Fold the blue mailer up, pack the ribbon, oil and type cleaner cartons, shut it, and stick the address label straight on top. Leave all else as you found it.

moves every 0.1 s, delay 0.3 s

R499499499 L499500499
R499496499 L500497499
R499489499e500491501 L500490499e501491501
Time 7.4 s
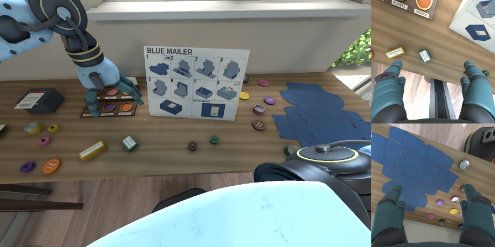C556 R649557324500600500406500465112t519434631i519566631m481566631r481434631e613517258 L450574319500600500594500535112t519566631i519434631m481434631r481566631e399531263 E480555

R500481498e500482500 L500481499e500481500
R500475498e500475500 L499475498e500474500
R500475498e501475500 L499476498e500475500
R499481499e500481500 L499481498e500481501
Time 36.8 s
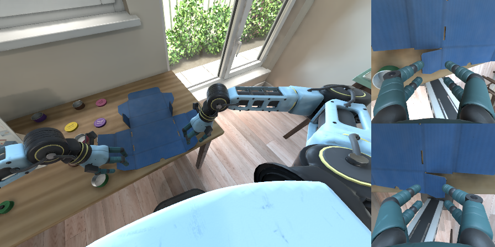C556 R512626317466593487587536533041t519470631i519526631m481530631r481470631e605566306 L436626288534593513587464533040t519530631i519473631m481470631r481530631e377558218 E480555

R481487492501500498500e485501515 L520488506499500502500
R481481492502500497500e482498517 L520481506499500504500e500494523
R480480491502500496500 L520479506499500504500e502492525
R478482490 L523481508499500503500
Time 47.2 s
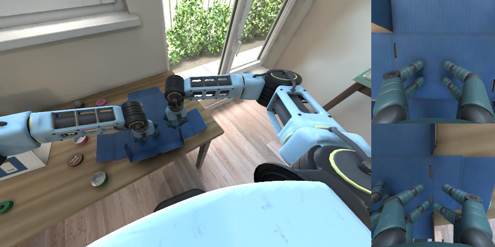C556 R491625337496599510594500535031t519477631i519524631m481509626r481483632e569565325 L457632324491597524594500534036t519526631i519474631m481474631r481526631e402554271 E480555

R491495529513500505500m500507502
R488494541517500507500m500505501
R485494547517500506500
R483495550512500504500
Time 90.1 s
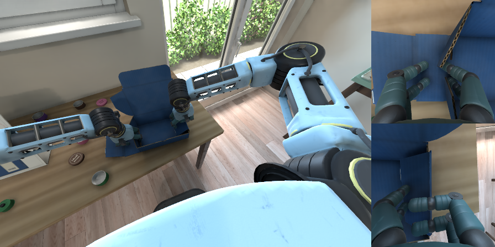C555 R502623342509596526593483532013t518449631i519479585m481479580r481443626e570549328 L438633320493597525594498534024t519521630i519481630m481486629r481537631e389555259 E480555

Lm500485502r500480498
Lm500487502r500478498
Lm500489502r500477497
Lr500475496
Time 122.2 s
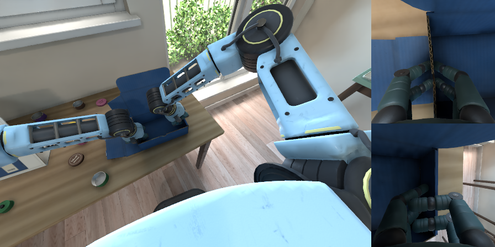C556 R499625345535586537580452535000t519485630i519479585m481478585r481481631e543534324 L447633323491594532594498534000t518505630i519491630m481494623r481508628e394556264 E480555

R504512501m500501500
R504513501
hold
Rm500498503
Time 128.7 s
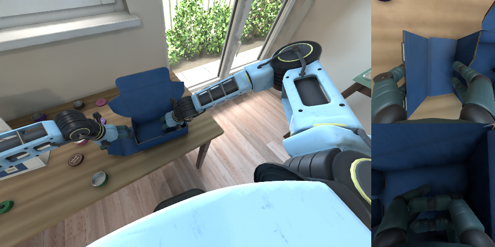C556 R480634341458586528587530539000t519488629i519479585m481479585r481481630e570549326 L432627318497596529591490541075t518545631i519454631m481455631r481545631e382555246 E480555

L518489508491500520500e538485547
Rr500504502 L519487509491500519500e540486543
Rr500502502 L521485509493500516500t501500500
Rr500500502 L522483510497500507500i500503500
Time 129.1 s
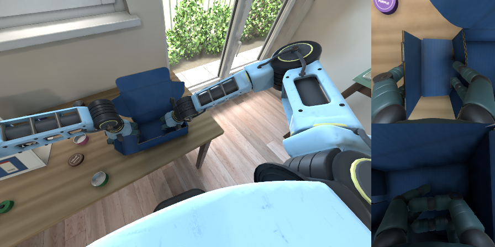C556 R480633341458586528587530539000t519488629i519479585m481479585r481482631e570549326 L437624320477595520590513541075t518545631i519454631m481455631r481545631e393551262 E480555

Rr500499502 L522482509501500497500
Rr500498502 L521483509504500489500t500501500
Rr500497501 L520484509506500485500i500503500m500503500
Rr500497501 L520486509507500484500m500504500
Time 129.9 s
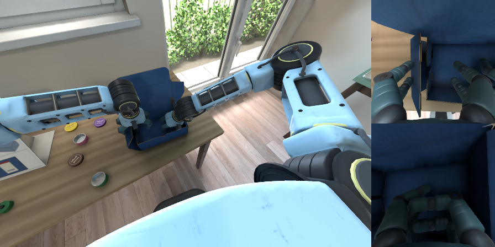C556 R480634341458586528587530539000t519488629i519479585m481479585r481480630e570549326 L451613326483596523591507541073t519545631i519456631m481452631r481545631e400547269 E480555

Rr500503502 L509501504m500506501
Rr500506502
L497501499
L486502494m500502501
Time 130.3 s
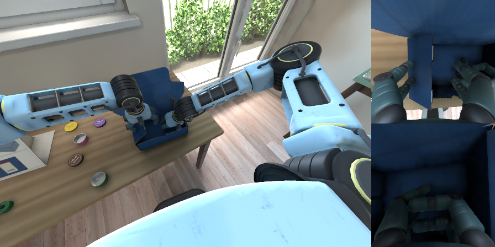C556 R480634340458586528587530539000t519488629i519479585m481479585r481480630e570549326 L457612329488596525591501541074t519545631i519455631m481456631r481545631e402548271 E480555

L474503489501500499500
L463503484501500497500
Rr500503502 L457502482502500495500m500499500
L454500480504500492500m500499500
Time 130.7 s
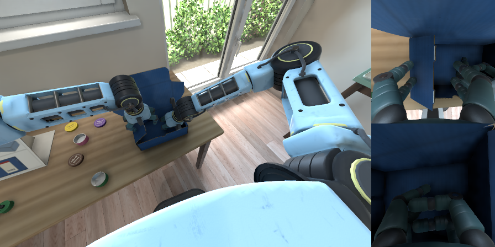C556 R480634340458586528587531539000t519488629i519479585m481479585r481481631e570549326 L454612328488596525591500541074t519546631i519455631m481458631r481545631e399548269 E480555

Rr500502502 L454498480505500488500m500499500
Rr500500501 L459494481506500485500m500499500
Rr500499501 L465492484507500483500m500498500
L472490487508500482500
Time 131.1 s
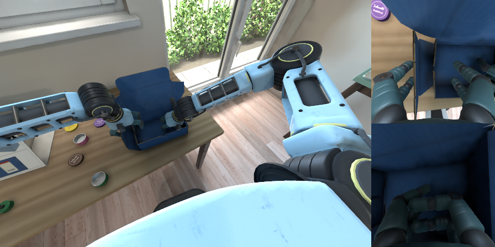C556 R480633340458586527587531539000t519488629i519479585m481479585r481481631e570549326 L439612321497595529591491541074t519546631i519455631m481457631r481545631e386550253 E480555

Rr500498501 L477490490508500481500
Rr500497501 L479490491508500481500
Rr500497502 L480490491508500482500
Rr500498502 L481490492508500483500
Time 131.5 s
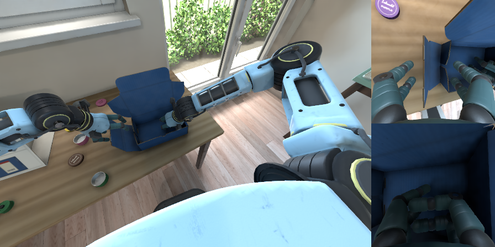C556 R480634341458586528587530539000t519488629i519479585m481479585r481481630e570549326 L429608316519590539586465538074t519546631i519455631m481455631r481545631e378553232 E480555

Rr500501502 L483491493507500484500
Rr500503502 L487494495505500488500
Rr500505502 L492497497503500493500
Rr500506502 L497499499502500497500
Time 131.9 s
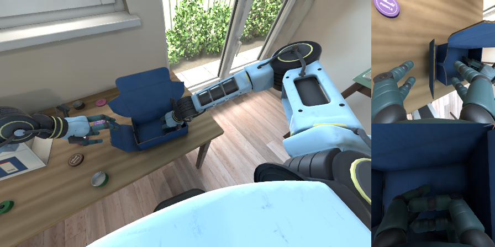C556 R480634341458586528587530539000t519488629i519479585m481479585r481480630e570549326 L423605314535581546578447535074t519546631i519455631m481455631r481545631e376555217 E480555

hold
hold
Rr500503502
Rr500501502
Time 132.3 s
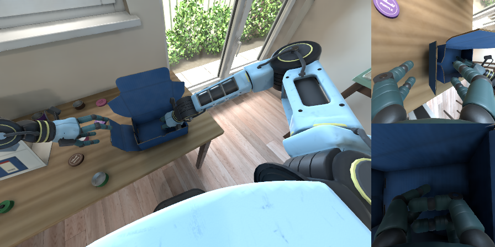C556 R480633341458586528587530539000t519488629i519479585m481479585r481482631e570549326 L421604313540577549574441533074t519546631i519455631m481455631r481545631e377555214 E480555

Rr500499502
Rr500498502 L500500500
Rr500496502 Lt500483500i500514500m500515500r500486500
Rr500495502 Lt500479500i500511501m500512501
Rr500495502 Lt500480500i500515499m500515499r500487500
Rr500495502 Lt500487500i500515498m500515498r500489500
Li500515498m500515498r500490500
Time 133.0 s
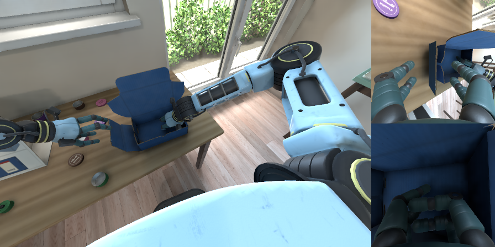C556 R480634341458586528587530539000t519488629i519479585m481479585r481481631e570549326 L421604313540577549574441533053t519533631i519463631m481464632r481536631e377555213 E480555

Rr500497503 Li500515497m500515497r500490500
Rr500499502 Li500514496m500514496r500492500
Rr500501502 Li500514495m500514495
Rr500502502 Li500514495m500514495
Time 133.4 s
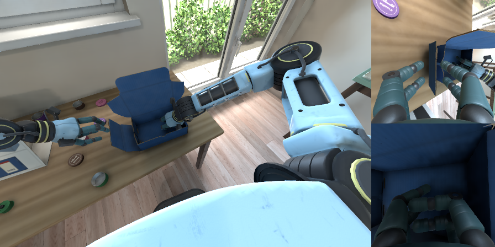C556 R480634341458586528587530539000t519488629i519479585m481479585r481480630e570549326 L421604313540577549574441533025t519520631i519479629m481480630r481525631e377555213 E480555

Rr500504502 Li500513494m500513494
Rr500505502 Li500513493m500513493
Li500512493m500512493
Li500512492m500512492
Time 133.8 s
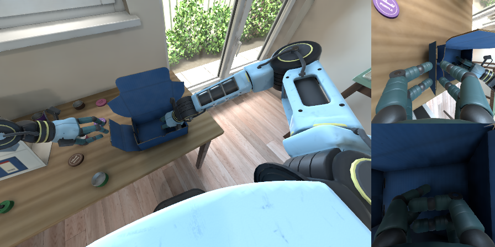C556 R480634341458586528587530539000t519488629i519479585m481479585r481481630e570549326 L421604313540577549574441533009t519520631i519495624m481495625r481520631e377555213 E480555

Rr500502502 Li500511491m500511491
Rr500500502 L498505497500501496500i500511491m500511491
Rr500498502 L491514492500503489500i500510490m500510490
Rr500497502 L487522489502505483500i500509490m500508491
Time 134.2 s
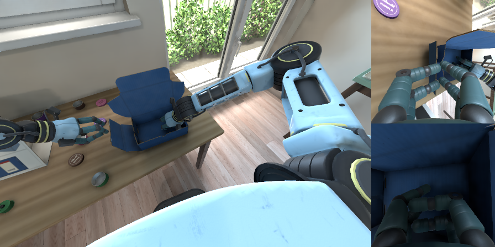C556 R480633341458586528587530539000t519488629i519479585m481479585r481482631e570549326 L421604313540577549574441533000t519520631i519509615m481509616r481520631e377555214 E480555

Rr500496502 L487528489503505480500i500506492m500506492
Rr500496502 L494527494505503481500i500505493m500504493
L504525500505501485500i500504493m500503494
Rr500495502 L515516506504500490500i500503493m500503493
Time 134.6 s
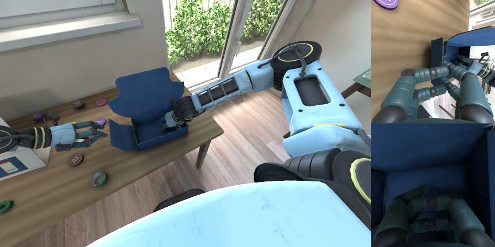C556 R480634341458586528587530539000t519488629i519479585m481479585r481481631e570549326 L418611309557567548563427528000t519521632i519518606m481518606r481522632e377557210 E480555

L524503510503500494500i500503493m500503493
Rr500497503 L529493513i500503493m500502493
Rr500499502 L531488514501500497500i500503493m500502494
Rr500501502 L532490514501500498500i500502493m500501494r500497499e499499518
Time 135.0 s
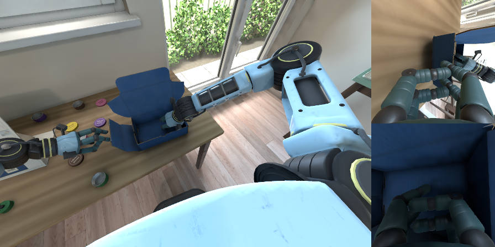C556 R480634341458586528587530539000t519488629i519479585m481479585r481480630e570549326 L422616311564558550554419524000t519521632i519519602m481520601r481522632e377560212 E480555

Rr500502502 L532494514501500497500i500502494m500501494r500496499e499498520
Rr500503502 L533500514502500497500i500501494m500501494r500495499e500500522
Rr500504502 L532506514502500497500i500501494m500501494e501505523
L531510514502500497500i500501494m500500494
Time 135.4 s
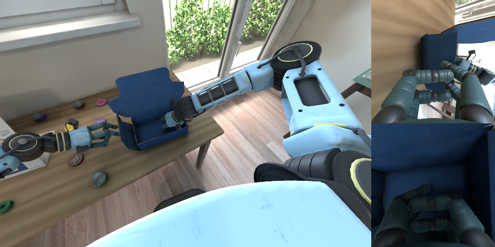C556 R480634341458586528587530539000t519488629i519479585m481479585r481481630e570549326 L433613316566555551551417523000t519521632i519521596m481521594r481520631e377560218 E480555

L529514513501500497500i500500494m500500494r500501500
Rr500502502 L525517512i500500495m500500495r500503501
Rr500501502 L520518510i500499495r500505501
Rr500500502 L515516507499500504500r500506501
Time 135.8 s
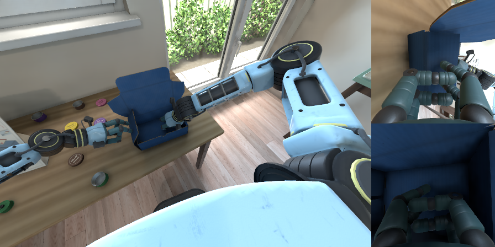C556 R480633341458586528587530539000t519488629i519479585m481479585r481482631e570549326 L443615321568551552548415521000t519520631i519522589m481521588r481517631e377562226 E480555

Rr500498502 L510511504496500510500i500500498r500506501
Rr500497502 L505506502493500517500r500503502
Rr500496503 L502504501491500520500r500499501
Rr500495503 L501503501490500522500r500493500
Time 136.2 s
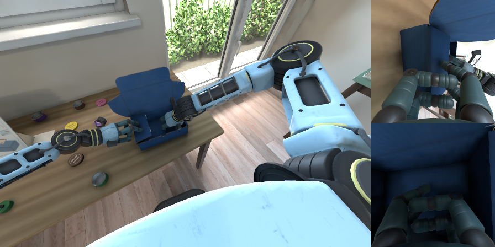C556 R480633341458586528587530539000t519488629i519479585m481479585r481482631e570549327 L449620323567554551550417522000t519520631i519521584m481521585r481523631e379562233 E480555

L501504502490499522500t499499499r500489499e511466529
Rr500496502 L502506503492499519500r500487497
L503508503494499515500r500487496
Rr500497502 L504508503495500511500r500491496
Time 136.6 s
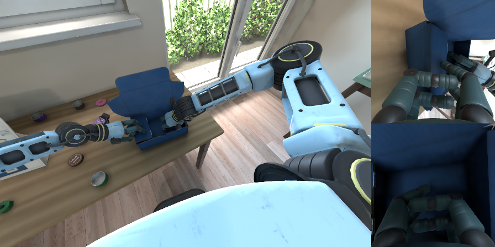C556 R480633341458586528587530539000t519488629i519479585m481479585r481480631e570549326 L450622323552573544568433530000t519520631i519521584m481521585r481521632e381550243 E480555

Rr500498502 L505509504496500510500m500499502r500495497
Rr500499502 L505510503495500512500t501501501m500499506r500499498
Rr500500502 L504511503494499515500r500504499
Rr500500502 L502511502493499517500m500498509r500509501
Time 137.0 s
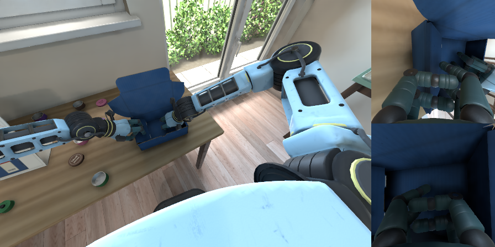C556 R481634341458586528587530539000t519488629i519479585m481479585r481481630e570549327 L450624324540583538577447534000t518519630i519521584m481521580r481515630e385546250 E480555

L501511502493499517500m500497510r500511502
Rr500500502 L501511502494499514500m500496511r500510503
L501510502496499510500
L501510502t500499499m500500506r500494500
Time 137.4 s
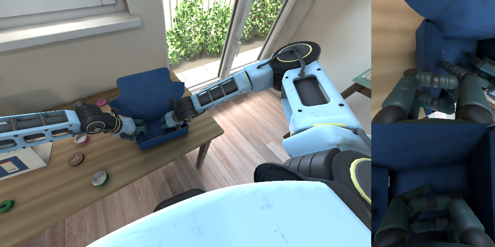C555 R480634341458586528587530539000t519488629i519479585m481479585r481482630e570549327 L450626324524592531586464538000t519520631i519521584m481521579r481522630e390541257 E480555

Lt499499499
Lt499498499
Lr500493498
Lt500499500m500500507r500491498
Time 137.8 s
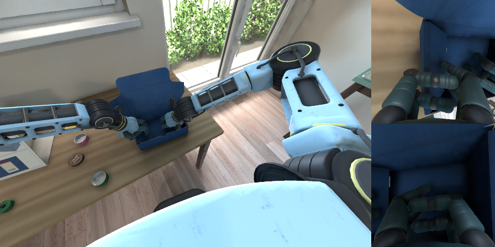C555 R480634341458586528587530539000t519488629i519479585m481479585r481481630e570549327 L449626324516595527588474539000t519520631i519521584m481520580r481524632e393540261 E480555

Lm500499508r500489497
hold
hold
hold
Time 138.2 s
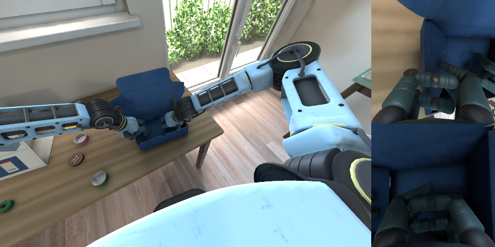C555 R480634341458586528587530539000t519488629i519479585m481479585r481481630e570549327 L449626324516595527588474539000t518519631i519521584m481521579r481519631e393540261 E480555

Rr500501502
hold
L501508502500500502500
Rr500500502 L500504500499500506500
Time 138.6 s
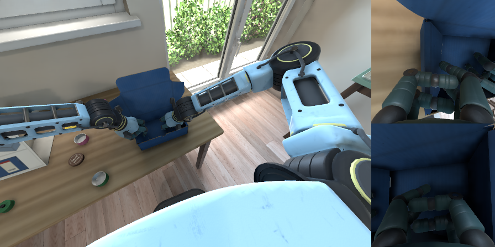C555 R480634341458586528587530539000t519488629i519479585m481479585r481482631e570549327 L449626324516595527588474539000t518519631i519521584m481521579r481516630e393540261 E480555

L498500499496500511500
Rr500499502 L497497499494500516500
L496495499492500519500t500501500m500501505r500507501e527484521
L497496499492500521500m500501504r500511502
Rr500501502 L498499499491500521500m500501501r500513502
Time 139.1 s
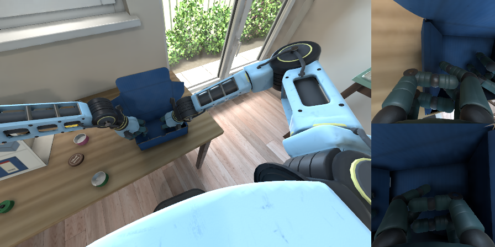C556 R480634341458586528587530539000t519488629i519479585m481479585r481481631e570549326 L449626323509597524590482540000t518519631i519521584m481520583r481516630e396537263 E480555

Rr500502502 L499500499491500521500m500501499r500510502
Rr500503502 L498501499491500521500m500500498r500503501
L497502498491500522500t501500501m500500498r500495500
Rr500504502 L496502498491500521500t501499501
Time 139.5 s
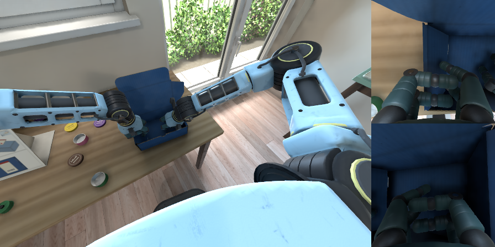C556 R480634341458586528587530539000t519488629i519479585m481479585r481480631e570549326 L447624322485598514591508540000t518520631i519521584m481521587r481526632e407533271 E480555

L495501498491500520500t501498501
Rr500503501 L494500498493500517500t501497500
L495503498495500511500t500496499
Rr500503500 L496506498498500506500t500494497
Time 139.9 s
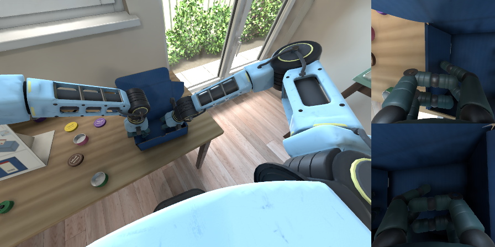C556 R480633340458586527587531539000t519488629i519479585m481479585r481481632e570549326 L446624322458591503585538537000t519521632i519521584m481521585r481527633e419534278 E480555

L497509499499500502500
Rr500503500 L498510499
L498509499t499502501
L498510499t499504502r500498500
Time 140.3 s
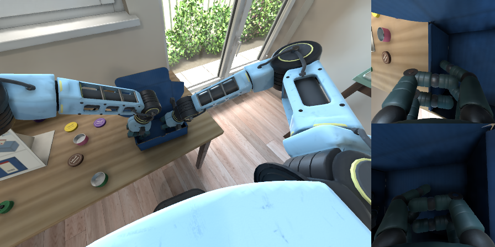C556 R480633340458586527587531539000t519488629i519479585m481479585r481480631e570549326 L445625321449586499580548536000t519519631i519521584m481521585r481525632e424535281 E480555

L498511500t498507503m500501502
Rr500503501 L499512500t498506502m500502503r500497500
Lt500501500m500502503
Rr500503502 Lt501497499m500503502r500498500
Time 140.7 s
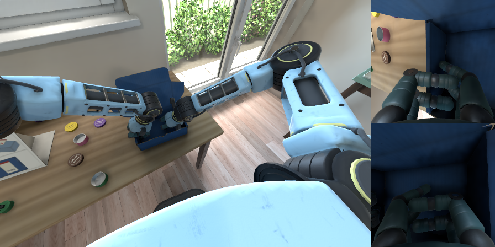C556 R480634341458586528587530539000t519488629i519479585m481479585r481480631e569549326 L445627321449586498580548535000t518521632i519521584m481520582r481523632e425537282 E480555

Rr500504502 L499511500
Rr500505502 L500511501502500499500
L502512501
Rr500504501 L502513501502500499500t500499499m500501504
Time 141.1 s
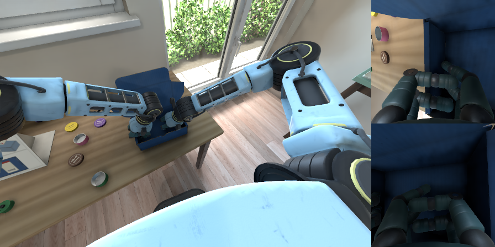C556 R480634341458586528587530539000t519488629i519479585m481479585r481481631e569549327 L445627322449586498580548535000t518521632i519521584m481520581r481522632e425537282 E480555

Rr500502501 Lm500502504
Rr500501500 L500512501m500503502
Rr500501500 Lm500505500
Rr500500499 Lm500505499
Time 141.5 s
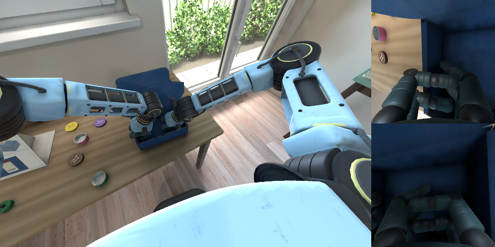C555 R480633341458586528587530538000t519488629i519479585m481479585r481481632e569549327 L446627322451587498581547535000t518520631i519521584m481519582r481521632e425538282 E480555

hold
Lm500505499
Rr500500502
R500507499r500504502 L499509500
R500499499r500506502 L500503500m500505499
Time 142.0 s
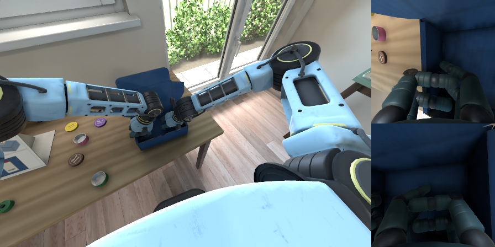C555 R480634341458586528587530538000t519488629i519479585m481479585r481480629e569549327 L446627322451587498581547535000t518520631i519521584m481519582r481521632e425538282 E480555

R500491498 L502494501503500499500m500505499
R500483498501500498500 L503483502505500493500m500505499
R501474498r500504501e503481497 L505472501507500488500m500503502
R505468499r500498500e508479495 L505464499509500483500m500499503e468474478
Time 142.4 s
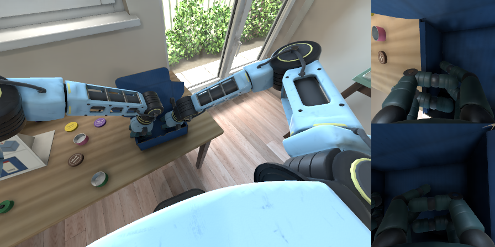C556 R480633340459587528588529538000t519488629i519479585m481479585r481482632e570548326 L447627322451587498581546535000t518520631i519521584m481522581r481521632e425537281 E480555

R510465501r500496500 L501462496509500481500m500498503e463475472
R515463505r500496499 L495460489508500481500m500497502
R518462503500501499500 L488460479507501484500
R517460494499504498500 L478463467505501489500
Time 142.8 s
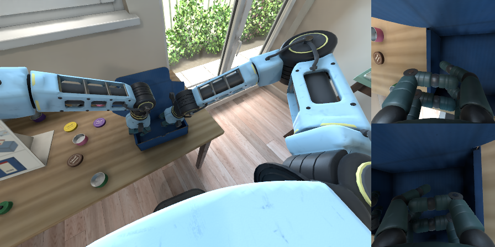C556 R483621340459587529588528539000t519488629i519479585m481479585r481483632e573542324 L449615322469595508589525539000t518520631i519521584m481523584r481521632e416529274 E480555

R512460481498506497500r500499500 L469469458502502494500
R504463469497510496500 L459478456501502497500
R496470462496513495500e482475498 L453486457500502498500
R489478461495515494500 L448493460500502498500
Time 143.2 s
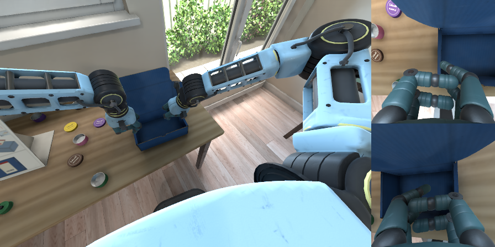C556 R488609339462587529589527535000t519488629i519479585m481479585r481481631e581536320 L443603313482597514591512539000t518520631i519521584m481521584r481521632e399522257 E480555

R484486464495517493500 L446498461499502497500e461532433
R482492467494517493500 L445499463500503498500e465546430
R480496470494518493500 L444500464500503498500e473553428
R480497471494517493500 L443499465500502498500e484553429
